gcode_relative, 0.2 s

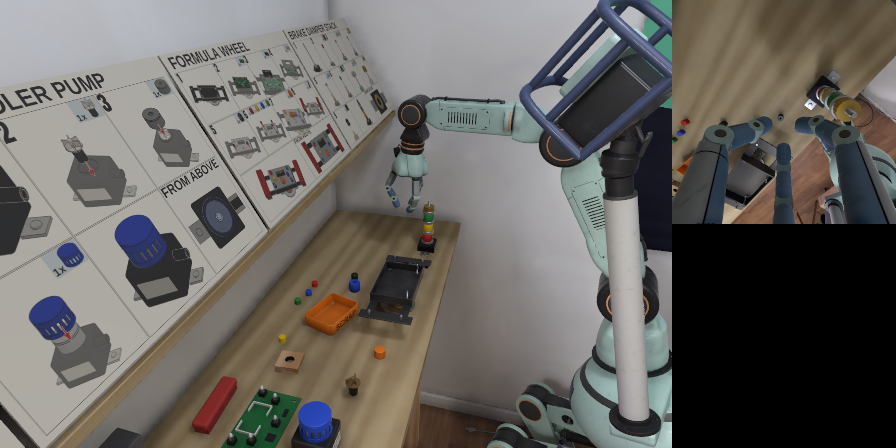R 523 88 162, 8 1 -100, -89 -45 -8, 31, tips 0 -24 147, 20 12 147, -21 11 147. Base. Camera -139 1116 691, 60 -67 -43, -76 -65 -4

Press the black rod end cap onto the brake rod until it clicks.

G91 G1 X11.6 Y40.7 Z-22.0 A0.8 B-2.3 C6.4 S31.3
